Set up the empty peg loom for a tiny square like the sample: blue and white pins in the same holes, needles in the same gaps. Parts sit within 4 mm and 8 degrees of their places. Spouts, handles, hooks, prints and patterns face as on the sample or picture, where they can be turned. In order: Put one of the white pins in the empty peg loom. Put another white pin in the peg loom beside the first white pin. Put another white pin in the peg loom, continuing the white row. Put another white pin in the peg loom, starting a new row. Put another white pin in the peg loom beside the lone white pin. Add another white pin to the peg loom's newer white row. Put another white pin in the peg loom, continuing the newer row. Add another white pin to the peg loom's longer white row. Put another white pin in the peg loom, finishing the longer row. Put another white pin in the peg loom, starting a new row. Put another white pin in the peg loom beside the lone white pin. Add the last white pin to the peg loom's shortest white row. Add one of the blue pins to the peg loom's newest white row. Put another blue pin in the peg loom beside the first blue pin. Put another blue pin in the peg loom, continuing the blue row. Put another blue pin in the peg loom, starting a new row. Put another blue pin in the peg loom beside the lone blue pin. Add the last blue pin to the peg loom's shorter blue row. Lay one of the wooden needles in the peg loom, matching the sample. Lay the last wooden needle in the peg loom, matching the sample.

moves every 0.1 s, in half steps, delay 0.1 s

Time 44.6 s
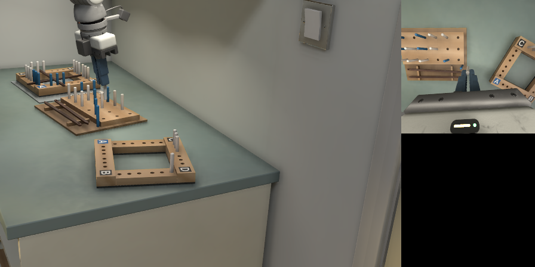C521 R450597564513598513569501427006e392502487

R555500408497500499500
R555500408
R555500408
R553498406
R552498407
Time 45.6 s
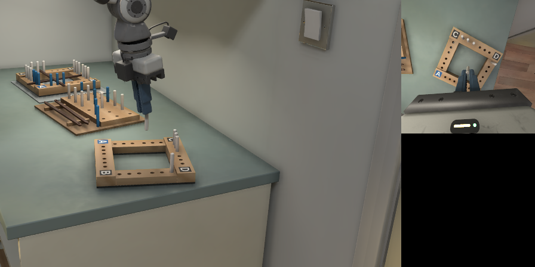C521 R478597516513598512569500427006e399498467

R537532436
R525552458
R511562481
R504558495500500500500
R500536500
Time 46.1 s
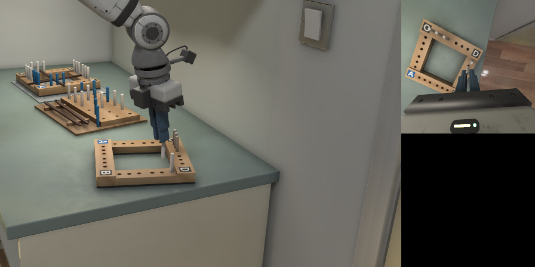C521 R487609501513598512569500427006e408502465

R500516500
hold
hold
hold
R497504499
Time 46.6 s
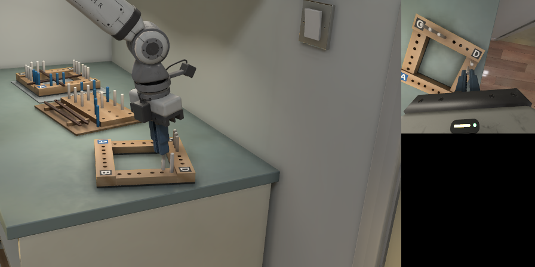C521 R487612501513598512569500427006e409503465

R497510499
R497516499
R500516500
R500514500
hold
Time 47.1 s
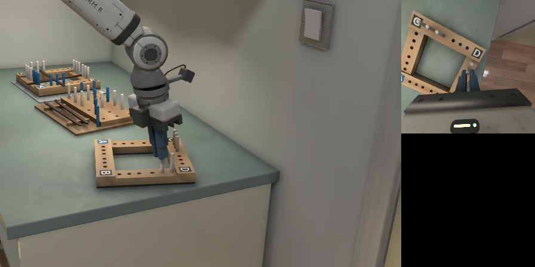C521 R487616501513598512569500427006e410503466

hold
R500506500
R501512502
R501518502
R501520502
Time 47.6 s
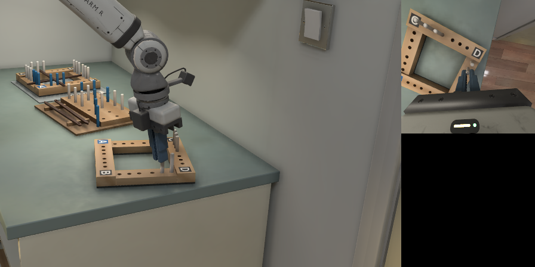C521 R487617501513598512569500427006e411504466

R501516502
R501516502
R501512502
R501506502500500500512
hold
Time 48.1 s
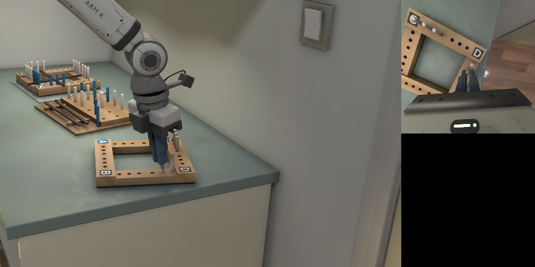C521 R487618501513598512569500427006e411504466

hold
R500502500
R499492498
R500468500
R498446504
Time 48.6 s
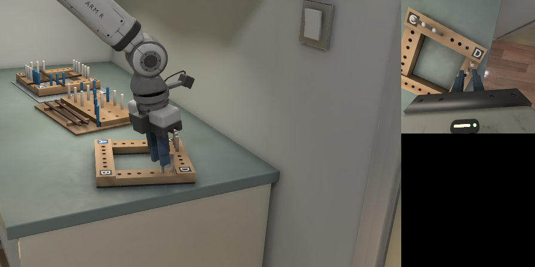C521 R487616501513598512569500427018e410504466

R490444525
R484458549500498500500
R476478577
R469492596
R466498605500498500500
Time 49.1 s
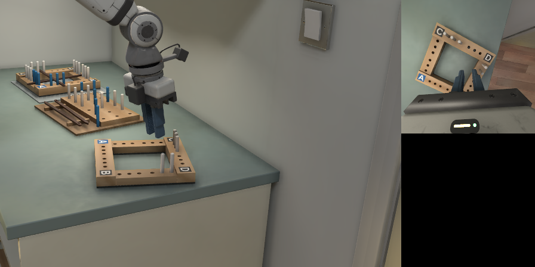C521 R483607514513598512569500428018e405501468

R466500605
R465500604501498502500
R465500604501498502500
R466500605
R466500605500498500500
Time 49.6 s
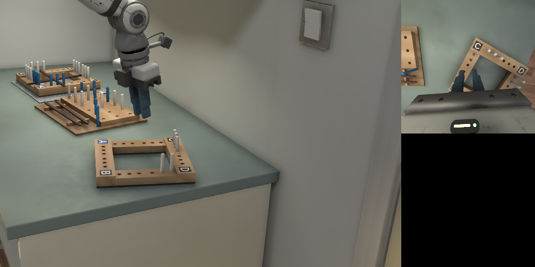C521 R473607542512599512570500429018e404505481

R465500604500496500500
R466500603
R466500603502498499500
R465500604
R466500605503498501500
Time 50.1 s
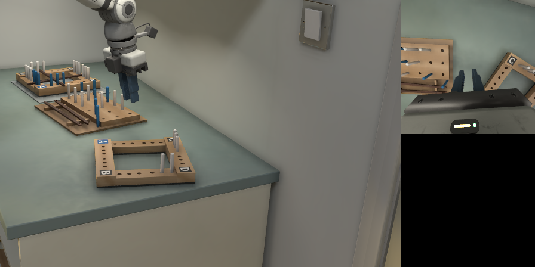C521 R462607574513598512572499431018e402514499

R466500603
R469504596500498500500
R472506585500498500500
R480512561
R487514535
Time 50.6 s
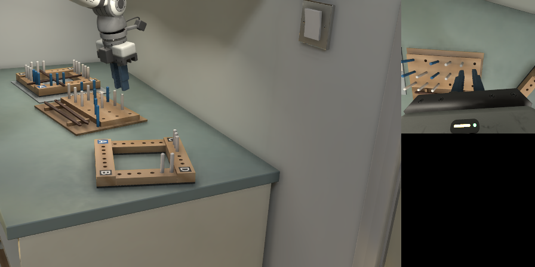C521 R454608598512599512573500432018e401527513

R495510515
hold
R500500500
hold
hold
R501520502
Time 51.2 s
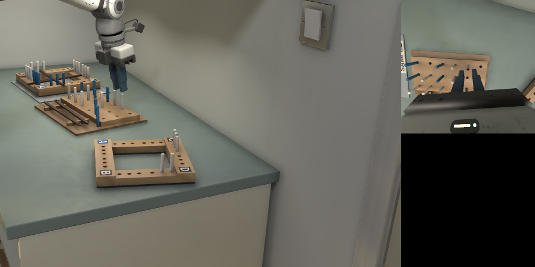C521 R453610600512598513573500432018e401528515

R501540502
R499540503
R498522501
R499510498
hold
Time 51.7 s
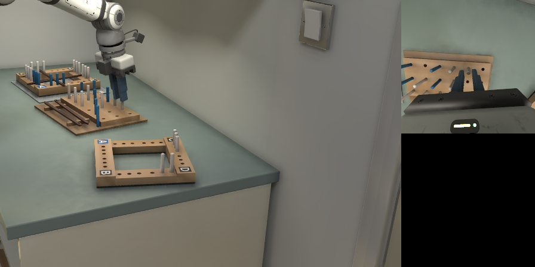C521 R453617600512598513573500432018e402531516

hold
R500498500500498500482
hold
hold
hold
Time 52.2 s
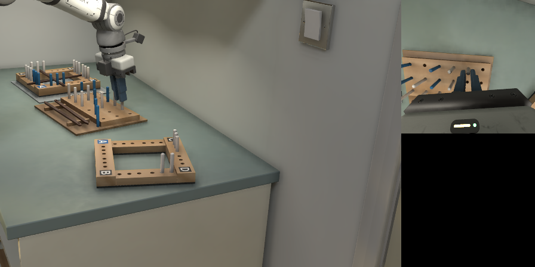C521 R454617600512598513574500432008e402531516

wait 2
R499496498
R499476498
R499452498
R501428490
R506416477500502500500
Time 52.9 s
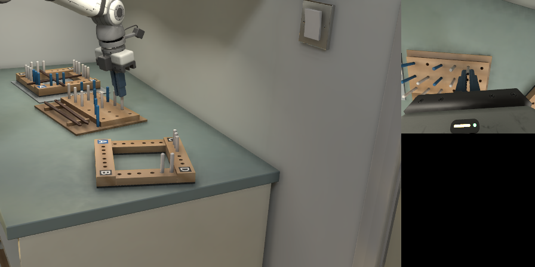C521 R453612600512598513574500432006e401529515

R516430447
R523458418
R527482399500502500500
R529494393
R530498392498502501500
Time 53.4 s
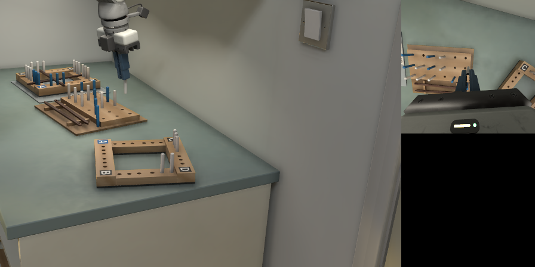C521 R459598580512598513573500431006e400513498

R530500392498502501500
R530500392
R529498391499502498500
R529498391500504500500
R529500393
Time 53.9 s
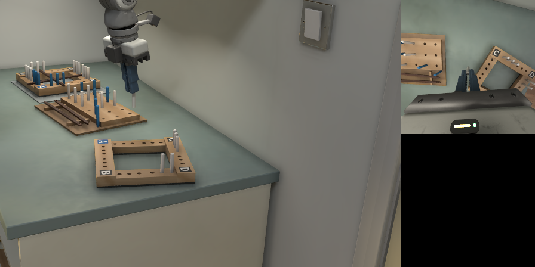C521 R467597554512598513572500430006e399505485

R529500393497502499500
R530500392497502499500
R530498392
R530500392500502500500
R529502393
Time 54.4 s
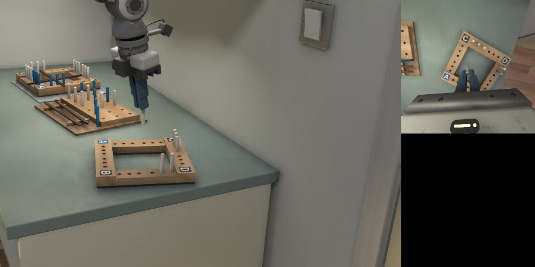C521 R476597521513598513570500429006e399498468

R527506399498504501500
R521528422
R514552448
R507564474499500498500
R502560492
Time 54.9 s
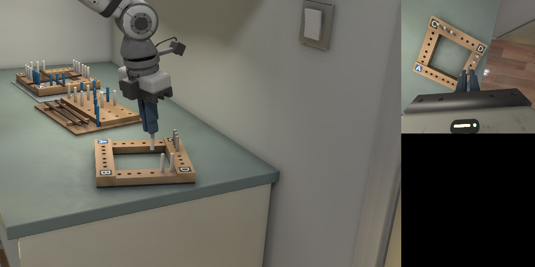C521 R482605500512599512569500427006e403499463

R500538500
R500516500
R500504500
hold
hold
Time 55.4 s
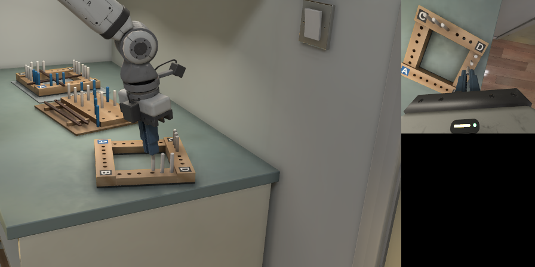C521 R482613500513598512569500427006e406501464

hold
R500502500
R500506500
R497512499
R497516499
R500512500
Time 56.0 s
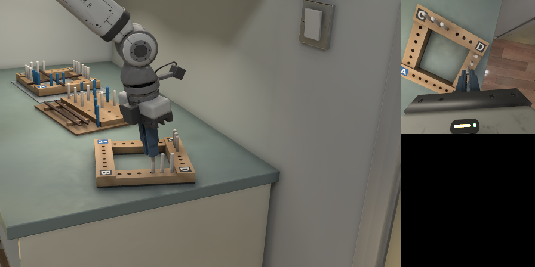C521 R482614500513598512569500427006e406501465

hold
hold
R500506500
R500512500
R501518502
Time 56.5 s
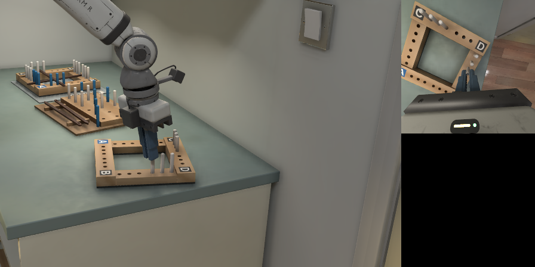C521 R482616500513598512569500427006e407501465

R501520502
R501518502
hold
R501510502
R501506502500500500512
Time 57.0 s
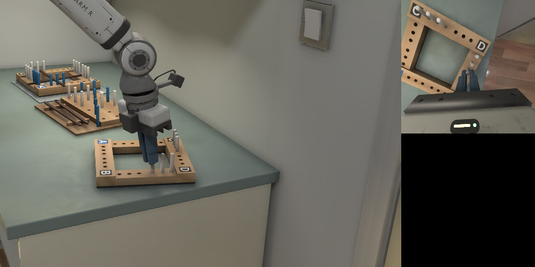C521 R482618500513598512569500427006e408502465

R501504502
hold
R500500500
R499492498
R500470500
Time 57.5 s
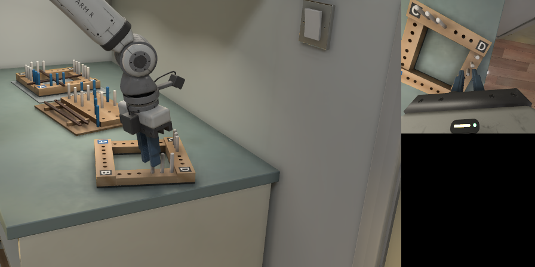C521 R482618500513598512569500427018e408502465

R498450504
R490446521
R482458542
R472476571
R465492589
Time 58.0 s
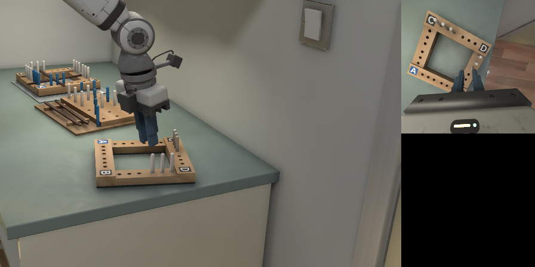C521 R479607507514598512569500427018e401499466

R460498597
R459500598
R459500598501500502500
R461500599
R463500598
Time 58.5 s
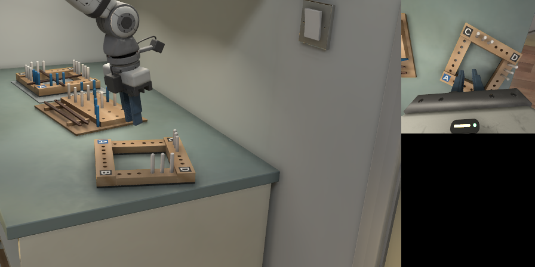C521 R469607530513598512569500427018e399501475

R460500597
R459500598
R459500595
R460500597
R460500597
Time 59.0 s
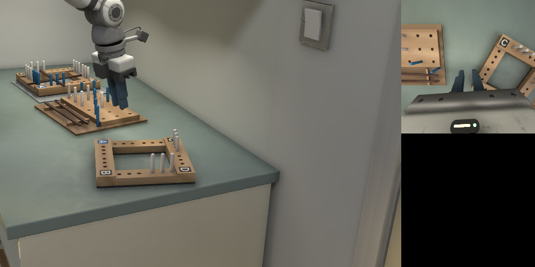C521 R457607559513599512569500427018e397507491

R460500597
R459500595
R460500597
R460500597
R462502589
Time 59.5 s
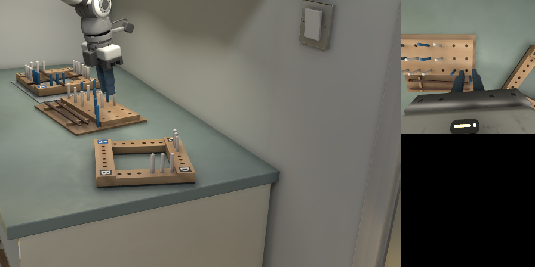C521 R447607583513599511569500427018e395514503

R467506578
R478512555
R487516532
R494510513
hold
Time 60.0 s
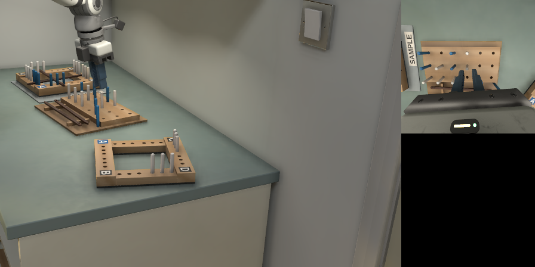C521 R439610602512599511569500427018e394524515

hold
hold
hold
R501520497
R501540497
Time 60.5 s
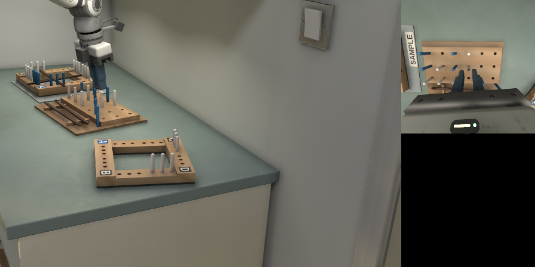C521 R439611602513598512569500427018e394524515

R500540500
R500524500
hold
R500502500
R500500500500500500482
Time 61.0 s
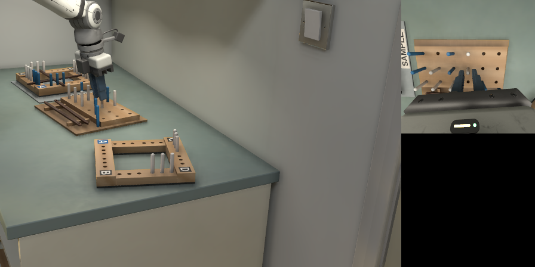C521 R439617602513599512569500427018e394526517

hold
hold
hold
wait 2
R500496500
R500478500
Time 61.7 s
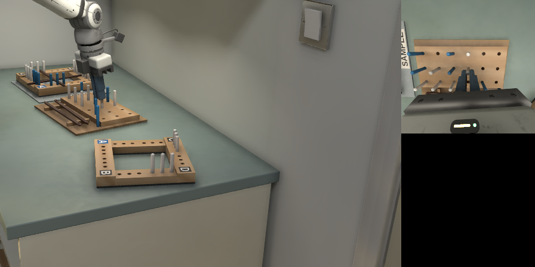C521 R439617602513599512569500427006e394526517

R499456498
R502430492
R506418480
R516430454
R524454427
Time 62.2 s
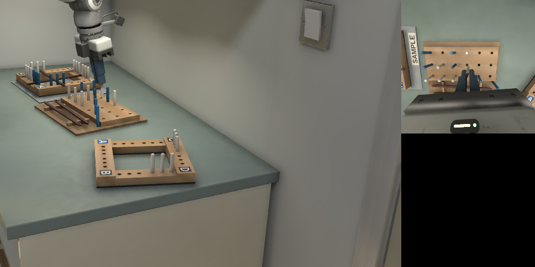C521 R440602598513598512569500427006e393518510

R531476411
R534492402
R535498399
R535500399
R535498399
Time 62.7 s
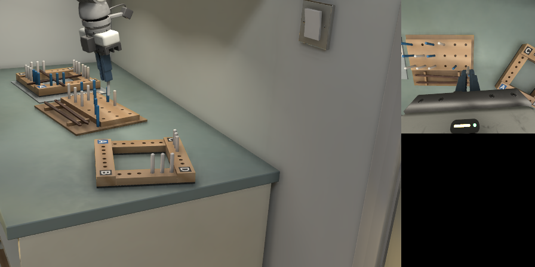C521 R449597573512598512569501427006e393506492

R535500399
R534500397
R534500397
R535498399
R535498399
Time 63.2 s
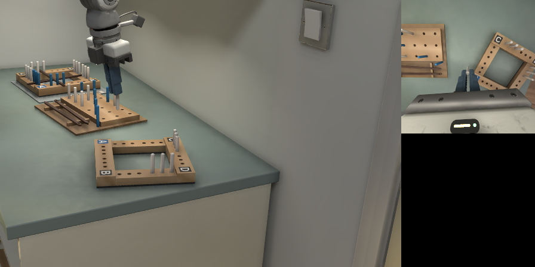C521 R458597548512598512569501427006e393500480

R535500399
R535500399
R535500399
R533500400
R533502400
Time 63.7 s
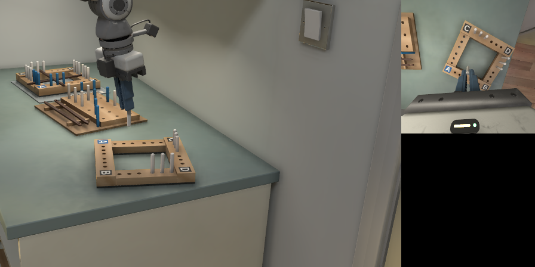C521 R468597521512598513569501427006e393496467

R530510407
R524530430
R517552456
R509562480
R503558493
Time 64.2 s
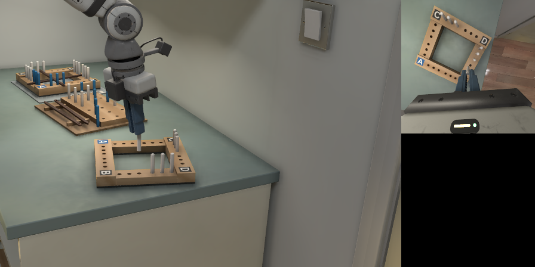C521 R475606499512598512569500427006e398497462

R500536500
R498516501
hold
hold
R500500500
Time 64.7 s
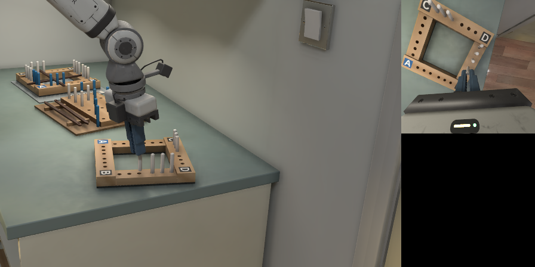C521 R475613499513598512569500427006e401498463

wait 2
R499504498
R499510498
R501514497
R502516499
R500510500
R500504500
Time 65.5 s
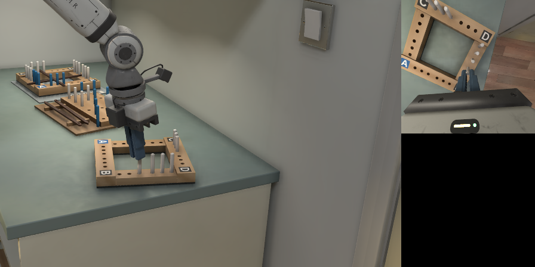C521 R475615498513598512569500427006e402499463

hold
hold
R500508500
R500514500
R500518500
R500518500
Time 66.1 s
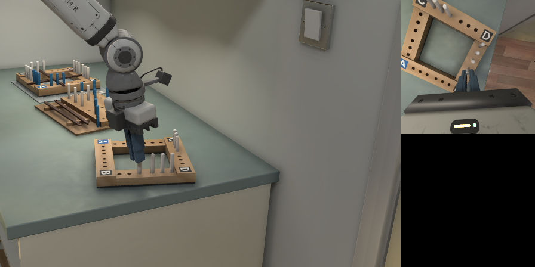C521 R475617498513598512569500427006e403499463

R500516500
R500516500
R501512502
R501506502498500501512
hold
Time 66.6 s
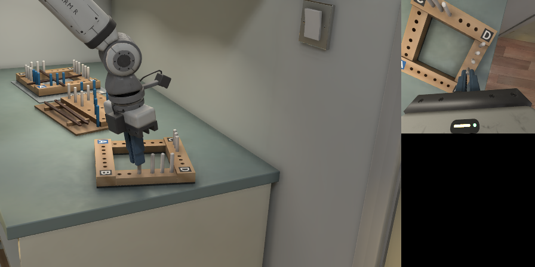C521 R475618498513598512568500427006e404499464

hold
R500504500
R500494500
R499470498
R498448504
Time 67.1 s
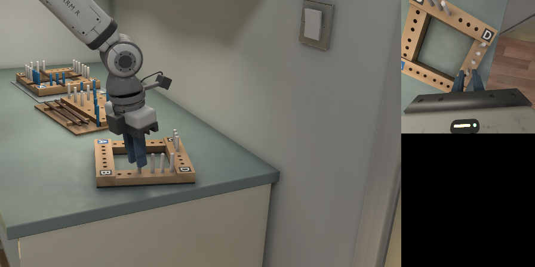C521 R475618498513598512569500427018e403499463

R488444522
R477456546
R466476572
R458492589
R454498599
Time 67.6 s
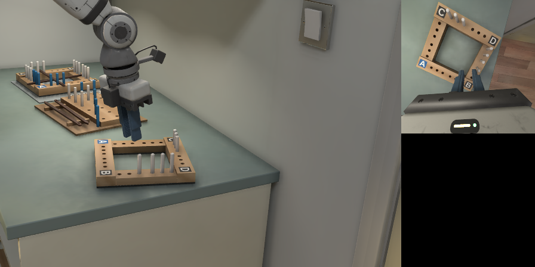C521 R469607510513598512568500427018e395497466

R451500598
R451500598
R451500598
R451500598
R450500596
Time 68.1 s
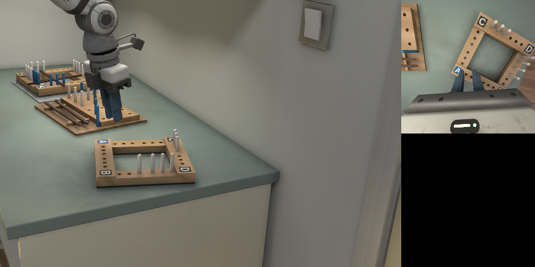C521 R457607534513599511568499427018e393498475

R453500597
R453500597
R453500597
R451500598
R451500598
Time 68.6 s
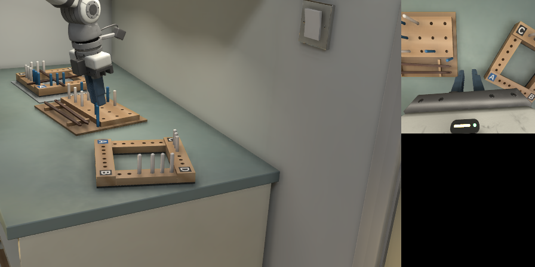C521 R443607563513599511568499427018e390504491

R453500597
R453500597
R452500595
R452500595
R452500595
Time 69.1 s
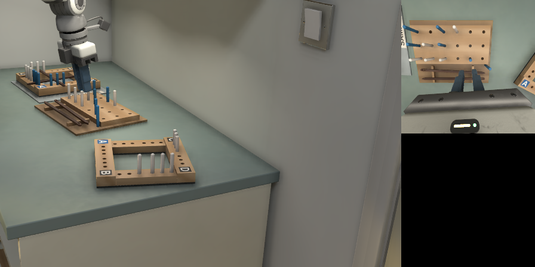C521 R430607587513599511569499427018e387511504

R456502590
R461506580
R472512556
R483516532
R494510513
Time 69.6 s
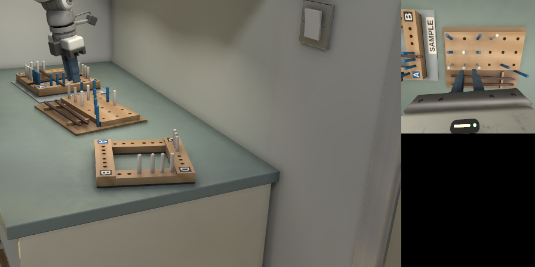C521 R419609610513599511569499427018e384525520

R498504504
hold
hold
hold
R502520499
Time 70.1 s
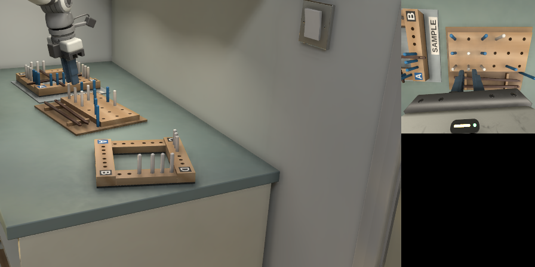C521 R418610611513599512569500427018e384525520

R502540499
R502540499
R500522500
R500508500
hold
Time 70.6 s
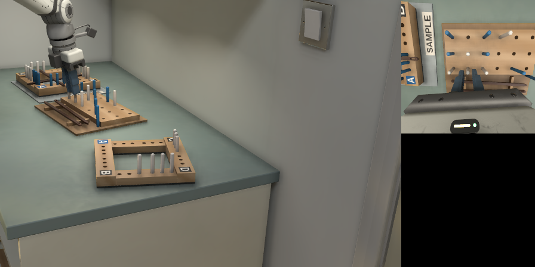C521 R419617611513599512569500427018e385528522

hold
R500500500502500499482
hold
hold
hold
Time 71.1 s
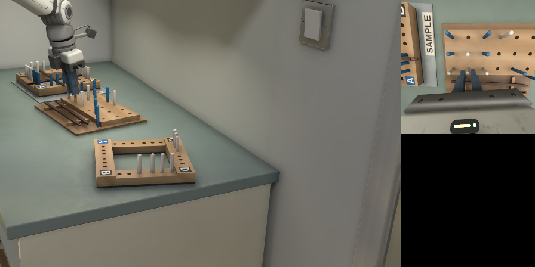C521 R419617611513598512569500427008e385527521

hold
hold
R500496500
R499476498
R499454498
R503428491
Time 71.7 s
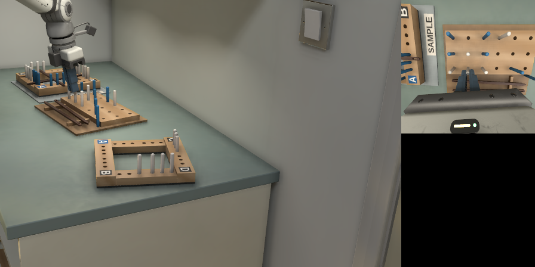C521 R419614611513598512569500427006e384527521

R509416480
R522430453
R533456426
R541478409498502501500
R543492401
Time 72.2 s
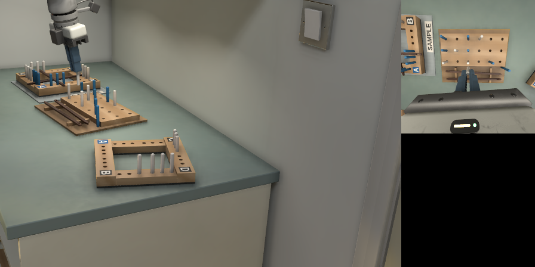C521 R424598599513598513569500427006e384516510

R545500400
R545500400
R543500401
R543500401
R545498400
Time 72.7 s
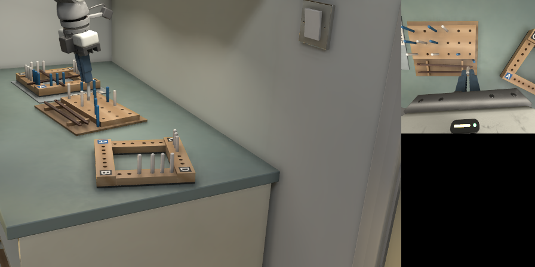C521 R437598572513598512568500427006e387504493

R545498400
R545500400
R545500400
R545500400
R545498400
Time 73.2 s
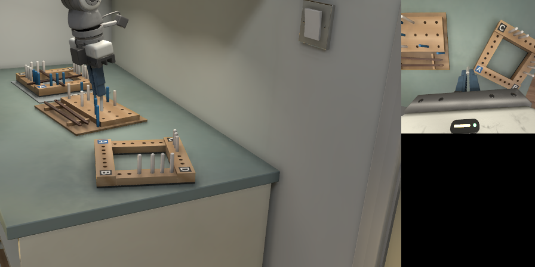C521 R449597544513598512568500427006e387497477

R545498400
R545500400
R544500398
R544500398
R543502401
